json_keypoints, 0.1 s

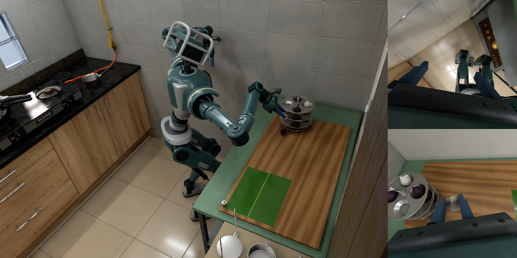R 428 -383 210, 61 -35 -71, -49 -87 1, 29. L 251 299 267, 0 0 -100, 0 -100 0, 110. Base. Camera -265 -1489 1143, 15 78 -61, 95 -27 -12
{"right": {"points": [354.8, -341.0, 295.1, 440.0, -361.5, 209.5, 415.7, -404.5, 209.8]}, "left": {"points": [250.7, 298.9, 386.6, 250.8, 233.9, 266.6, 250.7, 363.9, 266.6]}, "base": [0.0, 0.0, 0.000]}

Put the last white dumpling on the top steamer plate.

{"right": {"points": [370.0, -306.7, 302.7, 457.8, -313.8, 217.7, 441.0, -358.7, 217.6]}, "left": {"points": [250.8, 299.0, 386.5, 250.9, 233.9, 266.6, 250.8, 363.9, 266.5]}, "base": [-0.2, -0.1, 0.000]}
